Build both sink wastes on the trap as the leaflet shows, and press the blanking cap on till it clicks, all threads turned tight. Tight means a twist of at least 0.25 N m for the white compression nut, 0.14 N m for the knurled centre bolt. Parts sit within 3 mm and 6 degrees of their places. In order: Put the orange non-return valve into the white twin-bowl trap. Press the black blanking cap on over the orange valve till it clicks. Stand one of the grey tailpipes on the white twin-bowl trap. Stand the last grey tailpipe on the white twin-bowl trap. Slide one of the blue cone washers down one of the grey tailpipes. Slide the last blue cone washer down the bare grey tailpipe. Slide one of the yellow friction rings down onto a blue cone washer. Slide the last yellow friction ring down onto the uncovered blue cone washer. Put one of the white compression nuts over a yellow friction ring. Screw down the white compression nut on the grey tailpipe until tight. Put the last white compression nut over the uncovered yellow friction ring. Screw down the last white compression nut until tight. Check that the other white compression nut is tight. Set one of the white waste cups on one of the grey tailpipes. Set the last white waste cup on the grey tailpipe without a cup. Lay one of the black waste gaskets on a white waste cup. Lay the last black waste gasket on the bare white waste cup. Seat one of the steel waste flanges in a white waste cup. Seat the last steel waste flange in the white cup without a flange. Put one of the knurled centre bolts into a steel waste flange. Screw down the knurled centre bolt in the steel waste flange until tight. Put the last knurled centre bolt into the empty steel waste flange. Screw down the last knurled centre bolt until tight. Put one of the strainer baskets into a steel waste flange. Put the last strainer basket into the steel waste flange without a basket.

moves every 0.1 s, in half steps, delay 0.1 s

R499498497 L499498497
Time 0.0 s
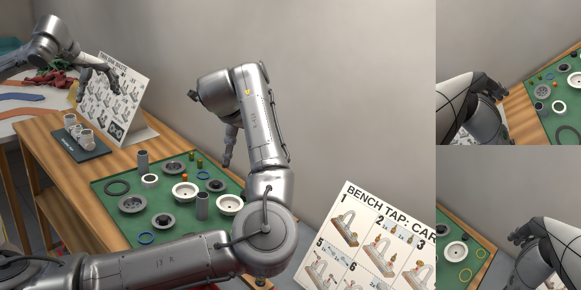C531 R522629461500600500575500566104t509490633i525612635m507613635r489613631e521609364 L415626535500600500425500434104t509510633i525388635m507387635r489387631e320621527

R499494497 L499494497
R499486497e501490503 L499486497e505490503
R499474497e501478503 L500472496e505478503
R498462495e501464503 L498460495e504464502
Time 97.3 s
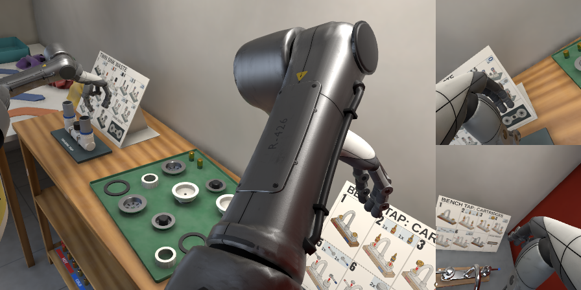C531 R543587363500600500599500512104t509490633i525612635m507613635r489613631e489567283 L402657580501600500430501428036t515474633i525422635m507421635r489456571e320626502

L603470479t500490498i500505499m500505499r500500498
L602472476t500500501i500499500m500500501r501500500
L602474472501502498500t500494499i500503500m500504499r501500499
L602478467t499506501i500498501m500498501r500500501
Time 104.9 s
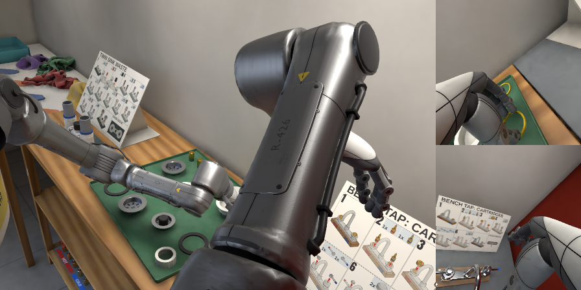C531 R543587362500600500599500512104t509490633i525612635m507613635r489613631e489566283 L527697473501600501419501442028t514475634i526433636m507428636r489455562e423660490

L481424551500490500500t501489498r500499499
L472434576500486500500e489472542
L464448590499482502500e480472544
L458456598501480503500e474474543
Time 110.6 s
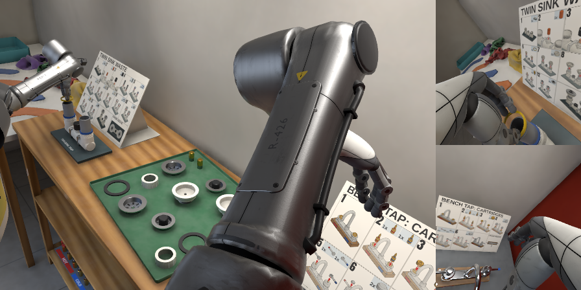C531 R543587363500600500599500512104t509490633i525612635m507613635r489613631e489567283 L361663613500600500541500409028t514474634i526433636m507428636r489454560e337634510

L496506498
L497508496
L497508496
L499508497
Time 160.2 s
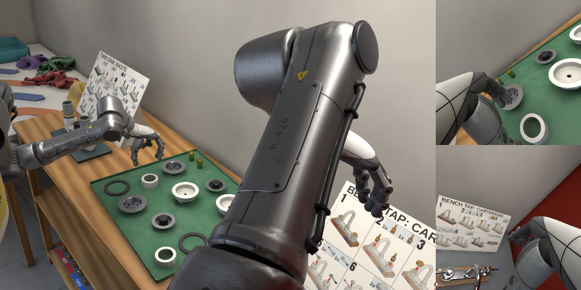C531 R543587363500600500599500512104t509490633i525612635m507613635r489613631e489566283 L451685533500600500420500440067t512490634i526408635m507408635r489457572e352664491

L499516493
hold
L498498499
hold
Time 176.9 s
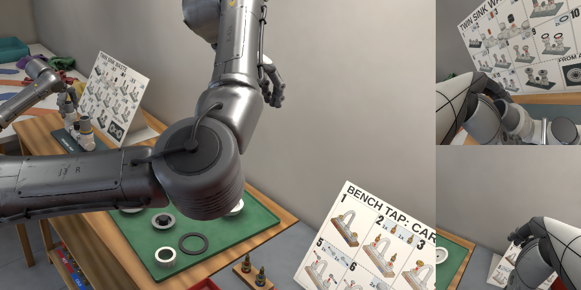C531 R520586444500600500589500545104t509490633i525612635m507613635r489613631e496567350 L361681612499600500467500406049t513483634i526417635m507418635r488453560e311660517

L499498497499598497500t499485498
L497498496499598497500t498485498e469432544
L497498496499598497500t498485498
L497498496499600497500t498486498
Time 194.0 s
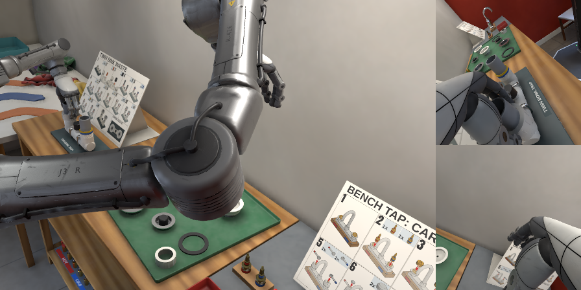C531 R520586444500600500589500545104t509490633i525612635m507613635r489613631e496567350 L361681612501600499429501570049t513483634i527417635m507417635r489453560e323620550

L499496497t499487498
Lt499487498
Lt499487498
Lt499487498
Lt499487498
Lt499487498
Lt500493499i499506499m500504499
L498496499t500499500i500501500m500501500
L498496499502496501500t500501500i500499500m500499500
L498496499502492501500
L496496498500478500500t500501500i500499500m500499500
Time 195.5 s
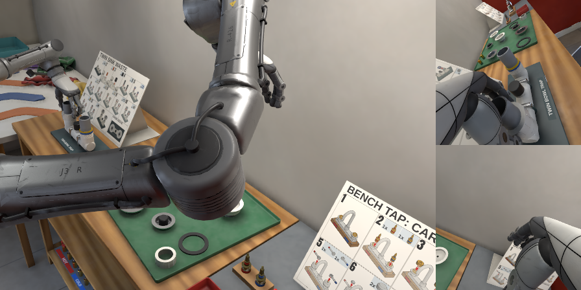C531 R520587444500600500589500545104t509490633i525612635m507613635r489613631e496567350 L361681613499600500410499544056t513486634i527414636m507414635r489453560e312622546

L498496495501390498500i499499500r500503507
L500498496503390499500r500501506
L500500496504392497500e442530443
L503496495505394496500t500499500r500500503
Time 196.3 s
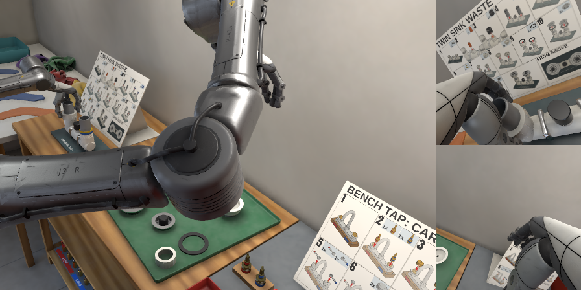C531 R520586444500600500589500545104t509490633i525612635m507613635r489613631e496567350 L361681612500600499453499411061t512488634i526410636m507410635r489456571e290638524

L503498499502390501500
L502498496502396501500
L502498496501412503500
L500498496500434504500t501497500i500503500m500503500
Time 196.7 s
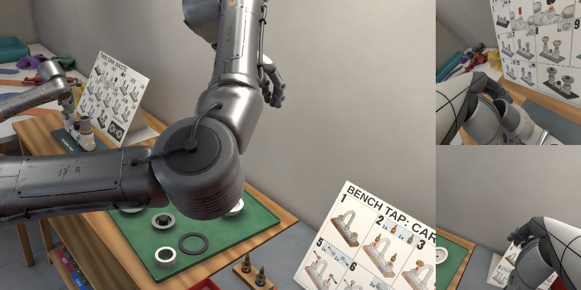C531 R520587444500600500589500545104t509490633i525612635m507613635r489613631e496567351 L361681612502600500528499404061t512488634i526410636m507410635r489456571e308652525

L499498497500460504500t501495500i500505500m500505500
L497496496501482503500m500505500
Lt500501500i500505500m500505500
L499498497500502500500i500505500m500505500
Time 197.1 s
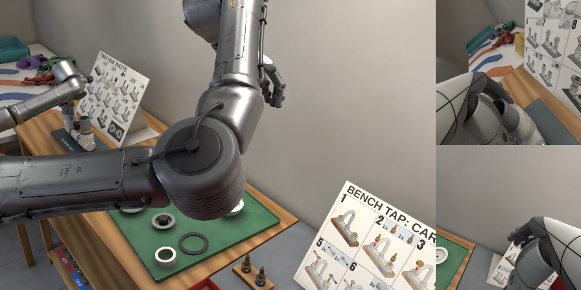C531 R520587444500600500589500545104t509490633i525612635m507613635r489613631e496567350 L361681612500600500558500418055t513485634i526415636m507415635r489456571e318655527

L499498497499510502500i500506500m500505500
L499498497499524502500t500499500i500501500m500501500
L500498496500544500500t500493499i499503499m500502499r500500499e451484494
L500496496501566498500t501487499i499505499m500504499r500500497
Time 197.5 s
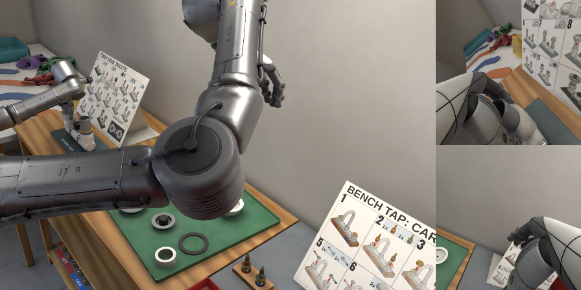C531 R520587444500600500589500545104t509490633i525612635m507613635r489613631e496567350 L361681612499600500551500414053t512487634i526418636m507418636r489456571e316655527

L497496496501588498500t501484498i499507498m500507498
L497496496501604498500t500486499i500508499r500500497
L497496496499610497500t501485498i500509499m500508498r500500497
L499496497499610497500t500486498i499509499r500500497
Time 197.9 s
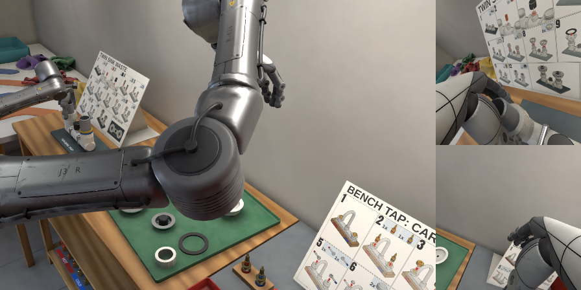C531 R520586444500600500589500545104t509490633i525612635m507613635r489613631e496567350 L361682612499600500494500400050t513484634i526418635m507418635r489456568e299647524

L499496497499608497500t500486498r500500497
L497498496499610497500t500486498r500499497
L496498498499608497500t500485499r500499497e503426545
L496498498499608497500t500485499r500499497
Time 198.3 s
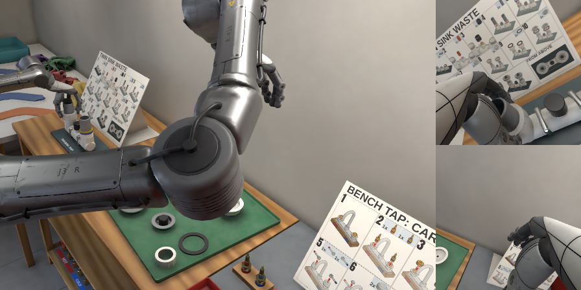C531 R520586444500600500589500545104t509490633i525612635m507613635r489613631e496567350 L361682612499600500424499435049t513484634i526419635m507418635r489456564e287629528

L496496498499608497500t500485499
L497496501499610497500t500486498r500499498
L497496501498610499500t500486498
L498496499500604500500t500486498r500498499
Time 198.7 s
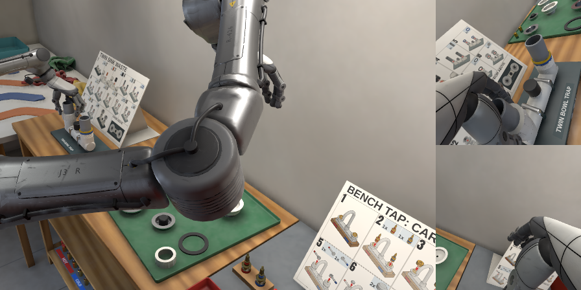C531 R520587444500600500589500545104t509490633i525612635m507613635r489613631e496567350 L361682612500600501400500507049t513483634i526418635m507418635r489455561e298622539

L498496499499594502500t500487498
L496494498499572502500t499487498i499510498
L496494498499538502500t499487498
Lt499488498
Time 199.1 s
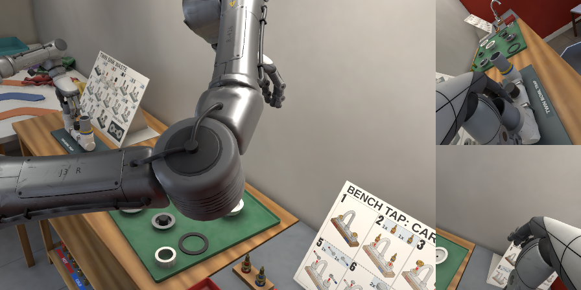C531 R520587444500600500589500545104t509490633i525612635m507613635r489613631e496567350 L361682612501600500425501567049t513482634i526417636m507418635r489453560e321619550

Lt499488498
Lt499488498
L498496495500500500500t499488498
Lt499488498
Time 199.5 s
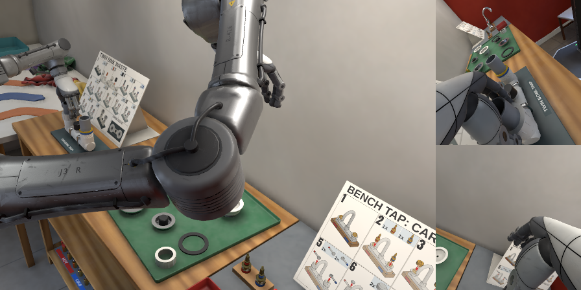C531 R520586444500600500589500545104t509490633i525612635m507613635r489613631e496567350 L361682612501600500429501570049t513482634i526417635m507418635r489453560e323619551

Lt499487498
Lt499487498i499510499
L498496495t499487498
Lt499487498
Lt499486498
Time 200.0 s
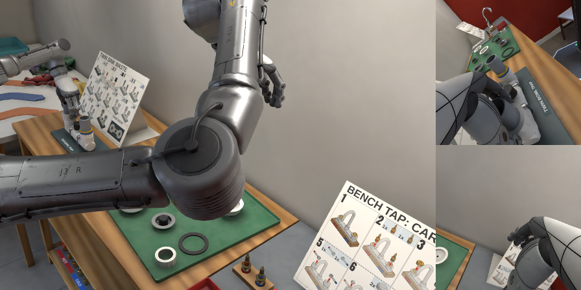C531 R520587444500600500589500545104t509490633i525612635m507613635r489613631e496567350 L361682612501600500429501570049t513483634i526418635m507418635r489453560e322619550

Lt499486498
L497496496t499489499i499507499m500505499
L496496498t500496500i500502500m500502500
L496496500500498500500t500501500i500499500m500499500
L496496498501492503500
L496496498501484503500t500502500
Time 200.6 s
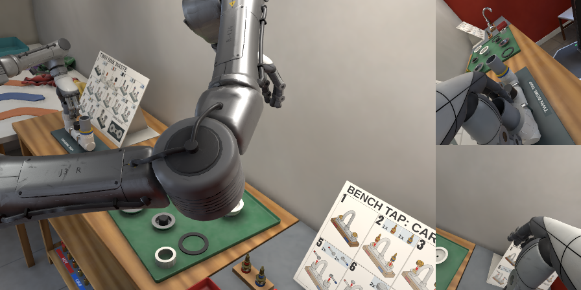C531 R520587444500600500589500545104t509490633i525612635m507613635r489613631e496567350 L361682612501600500429501570051t513484634i526417636m507417636r489453560e323619551

L497498496500464500500i499500500m500500499
L499498497501438498500t499503500i500498500m500498500
L497498496501414498500t499504500i500494500m500494500r500502503
L497496496501400498500t500503500i500494500m500494500r500503507
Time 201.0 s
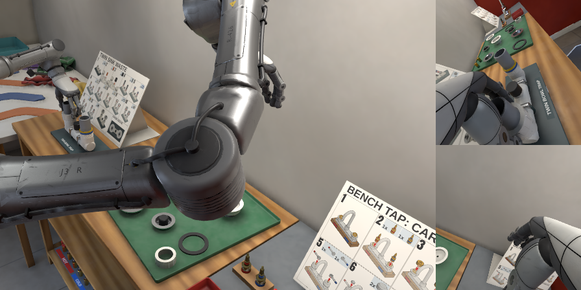C531 R520587444500600500589500545104t509490633i525612635m507613635r489613631e496567350 L361682612499600500413500550055t513486634i526415636m507415635r489453560e313620547

L498496495501392498500t500501500i499496500m500497500r500503507
L498496495501392498500i499500500r500502507
L500498496502392496500
L503498495504396497500r500500503e456536451
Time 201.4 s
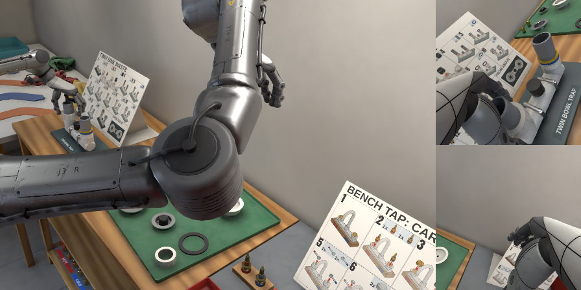C531 R520586444500600500589500545104t509490633i525612635m507613635r489613631e496567350 L360682612498600499403498477062t512488634i525409636m507410635r489457568e292621536

L503498495504396497500
L502498496504394497500r500500501e517590461
L502496496504392497500
L502496496503392499500
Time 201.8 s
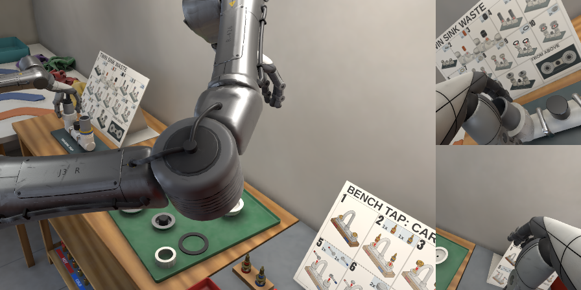C531 R520586444500600500589500545104t509490633i525612635m507613635r489613631e496567350 L360682612499600499445499416062t512488634i525410636m507410635r489457571e287632526

L502498496504390502500
L502498496501392503500
L502498496501404503500
L501496498501422503500t500499500m500501500
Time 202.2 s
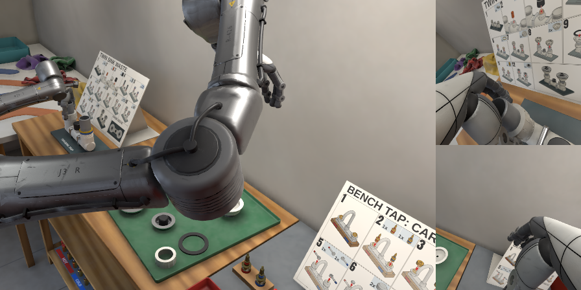C531 R520587444500600500589500545104t509490633i525612635m507613635r489613631e496567351 L361681612501600500520499402062t512488634i525410636m507410635r489457571e302648526

L501498498501448503500t501495500i500504500m500505500
L499498497501472503500
L498498495t501495500i500504500m500505500
Lt500501500i500505500m500505500
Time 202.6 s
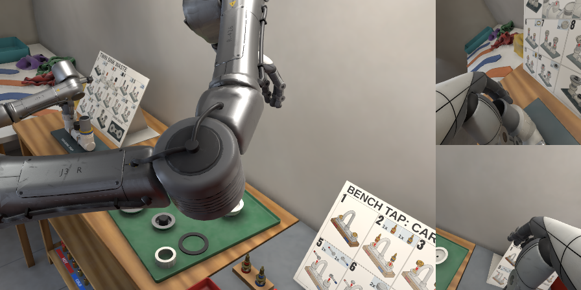C531 R520587444500600500589500545104t509490633i525612635m507613635r489613631e496567350 L361682612500600500557500418056t513485634i525413636m507414635r489457571e315653528

L499496497500506500500i500505500m500505500
L499498497500516500500i500506500m500500499e483490502
L499498497500534500500t500493499i500503499m500503499
L500498496500554500500t501485498i500506498m500506498r500499497
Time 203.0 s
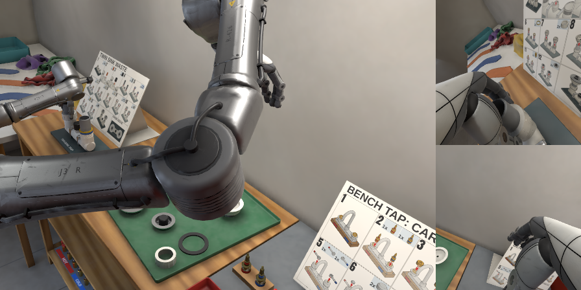C531 R520587444500600500589500545104t509490633i525612635m507613635r489613631e496567350 L361681612500600500554500416053t513486634i525417636m507417636r489457571e314652528

L500496496500578500500t502478497i499509498m499510498r500500497
L497496496500598500500t501480497r500500497
L496496498499608497500t501479497i499511499m500511498r500500497e407434490
L496496498499610497500t501479497r500500497
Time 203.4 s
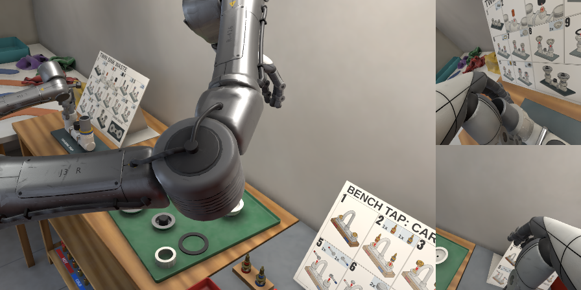C531 R520587444500600500589500545104t509490633i525612635m507613635r489613631e496567350 L361682612499600500504500400049t513483634i525418635m506417635r489457568e299646525

L496496498501610498500t501479497r500500497
L496498498499610497500t501479496i499510498r500499497
L496498498499606497500t501479496r500499497e491414541
L496498500499604497500t501479496r500499497
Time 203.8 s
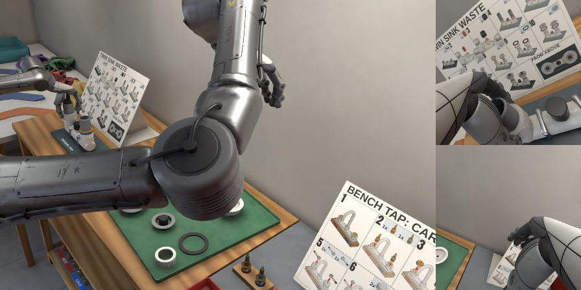C531 R520586444500600500589500545104t509490633i525612635m507613635r489613631e496567350 L361682612499600500431499428049t513484634i526419635m507418635r489456564e286627528

L496498500498606499500t501479496
L497496501498608499500t501479496r500499498
L497496501498608499500t501480496
L499496502498608499500t501480496r500498499
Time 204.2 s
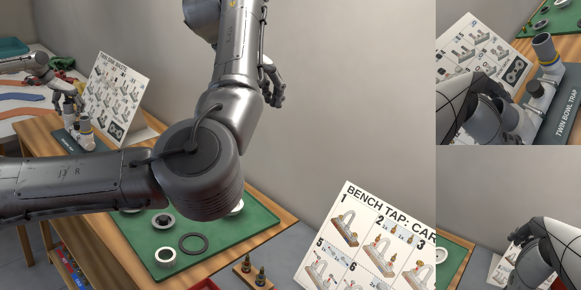C531 R520587444500600500589500545104t509490633i525612635m507613635r489613631e496567351 L361682612499600500400499495049t513483634i526419635m507418635r489455561e295620538

L499496502500602500500t501480497
L499496502500588500500t501480497m499512497
L500494500499558502500t501481497
Lt500481497i498512498
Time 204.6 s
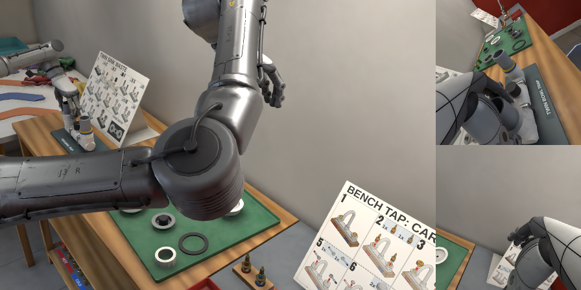C531 R520587444500600500589500545104t509490633i525612635m507613635r489613631e496567351 L361682612501600500422501562049t513482634i526418635m507417635r489453560e318619549

Lt501481497
Lt500481497
L499496497500500500500t500481497
Lt500481497
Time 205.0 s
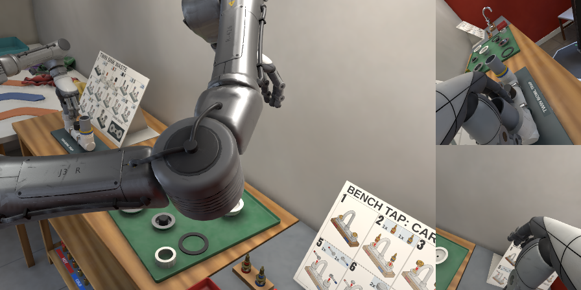C531 R520586444500600500589500545104t509490633i525612635m507613635r489613631e496567350 L361682612500600500429501570049t513482634i526418635m507417635r489453560e322618551

Lt500481497
Lt500481497
Lt500482497i498511499m500512497
Lt500491499i499505500m500506499
L502496501t500501500i501500500m499500500
L502496501502496501500i500499500m500499500
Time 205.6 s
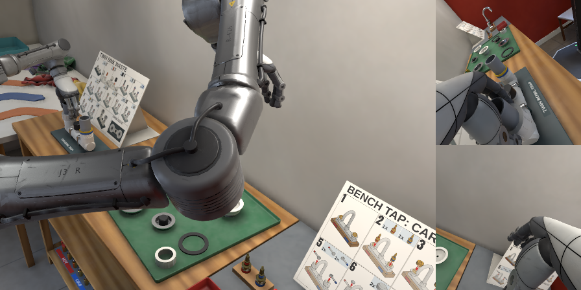C531 R520586444500600500589500545104t509490633i525612635m507613635r489613631e496567350 L361682612500600499429501570049t513483634i526418636m507417635r489453560e322618551

L503496499502490501500t500501500
L501498498500472500500t500501500i499500500m500499500
L499496497501448498500t500501500i500499500
L496496495501424498500t499505500i500496500m500495500r500501501
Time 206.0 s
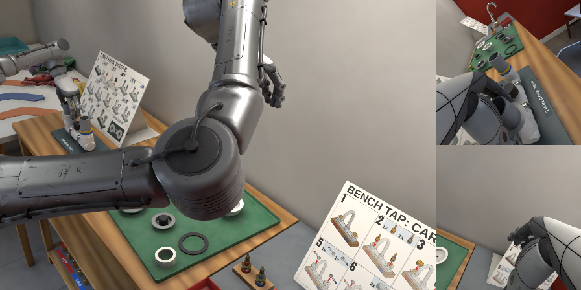C531 R520587444500600500589500545104t509490633i525612635m507613635r489613631e496567350 L361682612500600500423500563054t513485634i526415636m507415636r489453560e320618550

L497496494501404498500t499504500i499495499m500496500r500502505
L497496494501394498500t500502500i499497500r500503507
L497496496501392498500r500503507
L500498496501394498500r500501506
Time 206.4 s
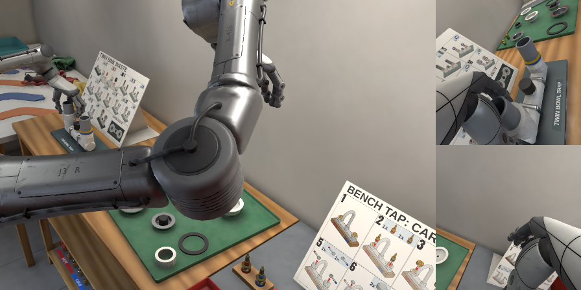C531 R520586444500600500589500545104t509490633i525612635m507613635r489613631e496567350 L361682612498600499400498504062t512488634i525411635m507411636r489455565e297620540

L503500495504398497500e446524452
L503498495504400497500e472562451
L502496496504396497500r500500501
L501496498504392497500
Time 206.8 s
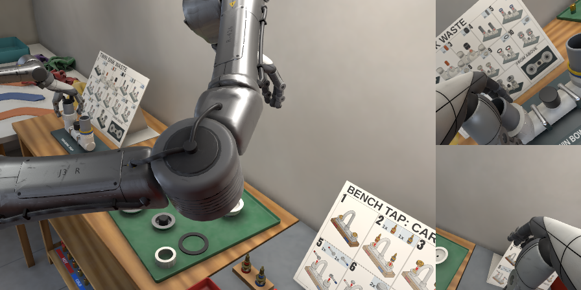C531 R520587444500600500589500545104t509490633i525612635m507613635r489613631e496567350 L361682612499600499424498435061t512488634i525411636m507411636r489456570e285623530

L501498498504392500500
L501498498504392502500
L501498498502392501500
L502498496502398501500e595550522
